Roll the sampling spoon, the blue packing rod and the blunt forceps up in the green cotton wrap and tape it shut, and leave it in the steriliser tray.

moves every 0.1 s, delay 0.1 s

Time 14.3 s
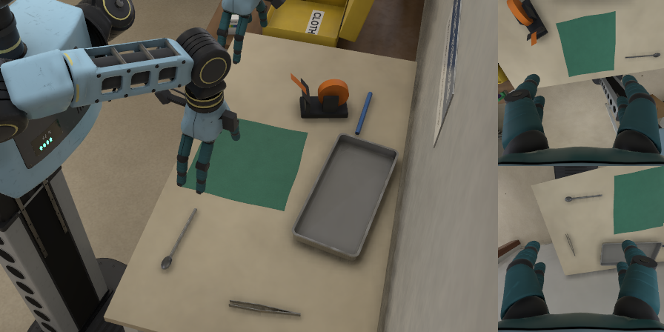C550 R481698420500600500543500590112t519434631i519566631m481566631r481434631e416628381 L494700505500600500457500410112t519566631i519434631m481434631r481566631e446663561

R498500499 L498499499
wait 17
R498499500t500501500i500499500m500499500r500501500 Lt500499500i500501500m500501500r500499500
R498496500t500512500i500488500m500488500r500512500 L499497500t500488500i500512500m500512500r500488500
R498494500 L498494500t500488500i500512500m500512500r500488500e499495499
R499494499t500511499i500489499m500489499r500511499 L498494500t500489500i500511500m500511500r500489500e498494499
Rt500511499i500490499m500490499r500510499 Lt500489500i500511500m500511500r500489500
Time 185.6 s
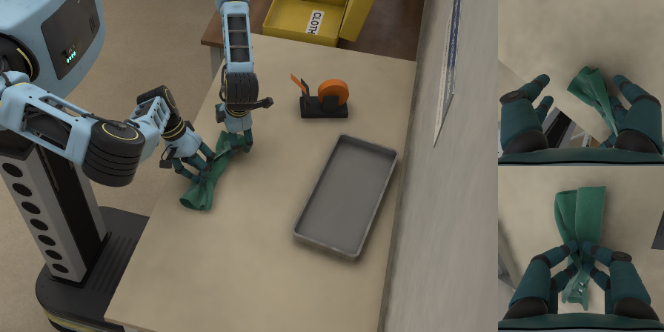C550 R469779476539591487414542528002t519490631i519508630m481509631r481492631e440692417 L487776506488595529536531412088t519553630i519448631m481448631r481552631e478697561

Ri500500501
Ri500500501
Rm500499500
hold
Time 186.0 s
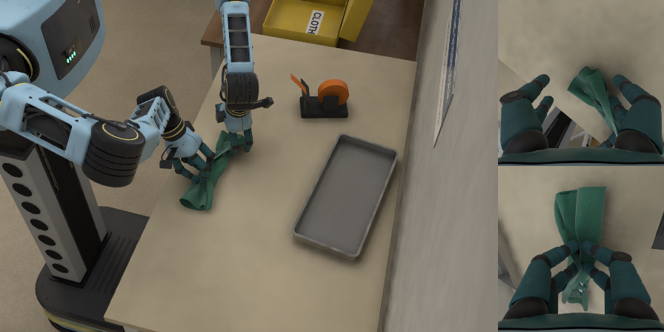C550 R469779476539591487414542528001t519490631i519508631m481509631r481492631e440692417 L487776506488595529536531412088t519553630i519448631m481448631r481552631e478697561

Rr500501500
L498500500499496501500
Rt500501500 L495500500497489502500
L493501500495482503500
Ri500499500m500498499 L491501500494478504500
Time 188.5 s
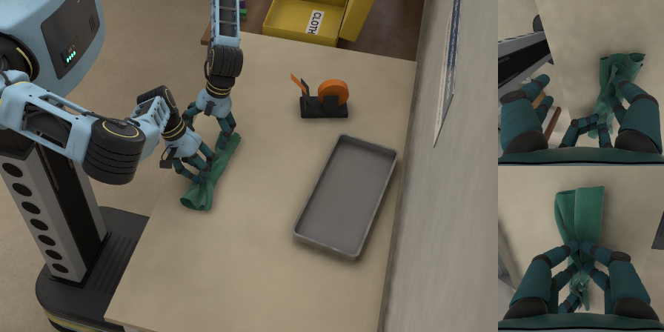C550 R469779476539591487414542528000t519491631i519507631m481509631r481492631e440691417 L470776506475596489592520466088t519552631i519448631m481448631r481552631e474700584

hold
hold
L499500500
hold
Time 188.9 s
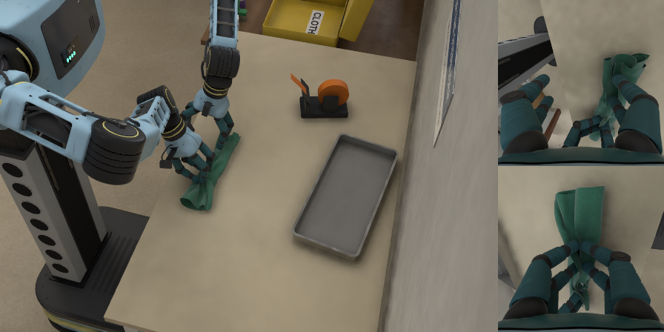C550 R469779476539591487414542528000t519491631i519507631m481509631r481492631e440691417 L469776506475596490592520467088t519552631i519448631m481448631r481552631e474700584

hold
Rt500504499i500495498m500493498r500506498 L496500500501500500500
Rt500508496i500488494m500487494r500513494 L494500501502500500500
Rt500512494i500482491m500481490r500519490 L492501501503500499500
Rt500513493i500481490m500480489r500520489 L493501501
R502499499 L497500500502500499500
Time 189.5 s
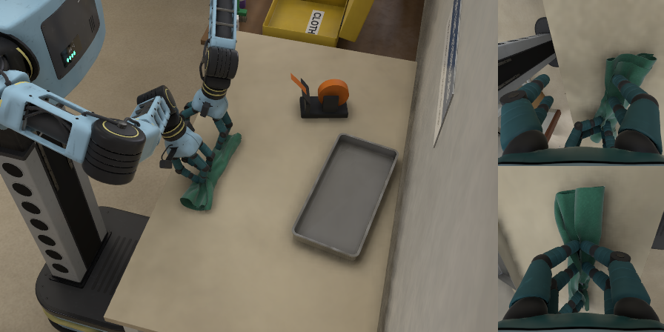C550 R469779476539591487414542528000t519492631i519507631m481508631r481492631e440691417 L468776506475597492592521467088t519552631i519448631m481448631r481552631e474700583

R504499498 L502499499
R507499497 L505499498
R508499497 L507499497
R509499497 L507499497
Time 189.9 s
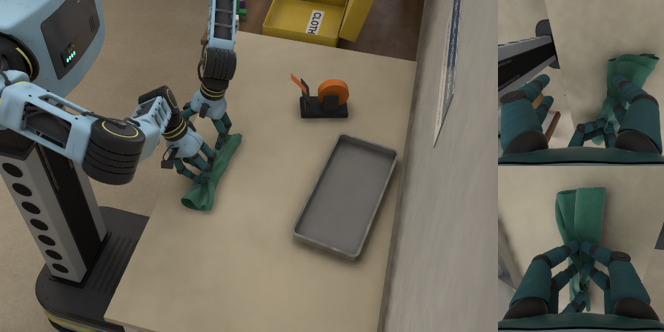C550 R471779475539591487413541528000t519492631i519507630m481508631r481493631e440691417 L468776506476597493592521467088t519552631i519448631m481448631r481552631e474700582

R509499497 L507498496
R508499497 L507498497
R508499497 L508498497
R508499497 L508499497
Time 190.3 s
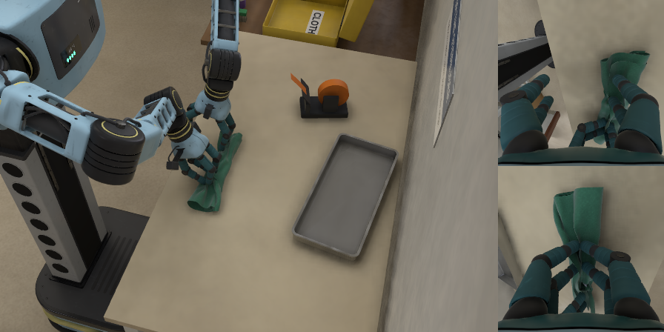C550 R473779475539591487414541528000t519492631i519507630m481508631r481493631e440691416 L470776505476597493592521467088t519552631i519448631m481448631r481552631e475700581

R508499497 L508499497
R508499497 L507499497
R508499497 L507499497
hold
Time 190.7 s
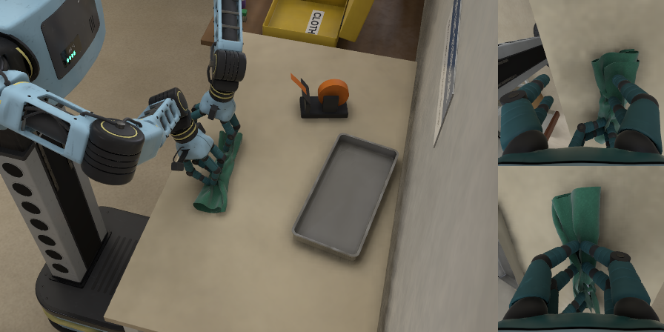C550 R476778474539591487413541528000t519492631i519507630m481508631r481493631e440690416 L473776504476597493592521467088t519552631i519448631m481448631r481552631e475700580

hold
L500499499
hold
Rt500513494
hold
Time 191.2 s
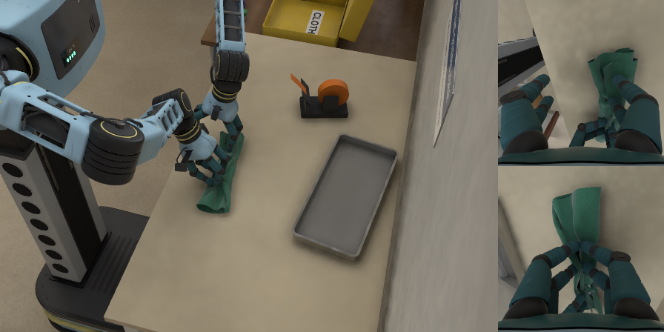C550 R478778473539591487414542528000t519492631i519507630m481508631r481493631e440690416 L475776504476597493592521467087t519552631i519448631m481448631r481552631e475700579

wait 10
L499496500
L499492500
L500489500
L501488501t500495500i500506500m500506500r500493500
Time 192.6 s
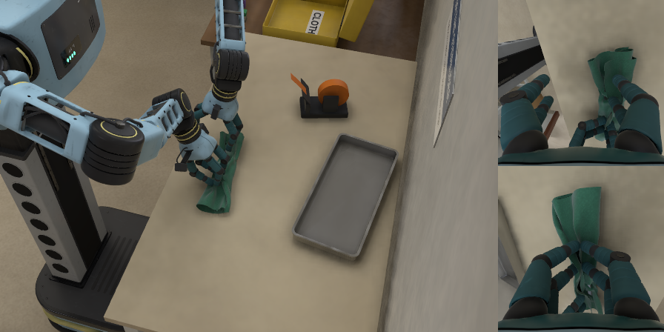C550 R478778473539591487414542528000t519492631i519507630m481508631r481493631e440690416 L475774504476597493592520467087t519552631i519448631m481448631r481552631e475699580

L507487502501499498500t500489500i500513500m500512500r500487500
L512485504503499495500t500489500m500512500r500487500
L517484506504498493500t500495500i500509500
L520484507504498492500t500482498i500529496m500529496r500471496
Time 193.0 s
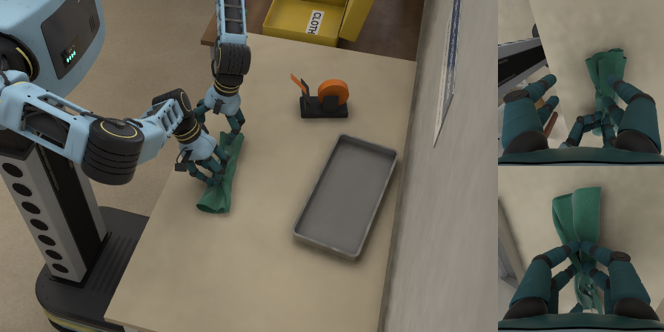C550 R478778473539591487414542528000t519492631i519507630m481508631r481493631e440690416 L477770504479598495593518468066t519541631i519459631m481458631r481541631e476697580

L521485507504498492500t500495500i500508500m500508500r500492500
L521485507504498492500t500501500i500496500m500497500r500504500
L521485506504498492500
L521486506504498492500
